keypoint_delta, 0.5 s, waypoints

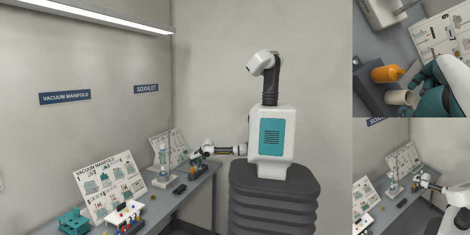R 135 679 1626, 11 93 36, -96 0 28, 18, tips 15 24 124, 15 70 126, 6 44 74, -10 40 66, -21 39 59. Base. Camera 766, 0 19 98, 100 1 0

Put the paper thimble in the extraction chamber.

R500505500492499503510499498t500505500i500493500m500500500r499500500l500500500 B500500500
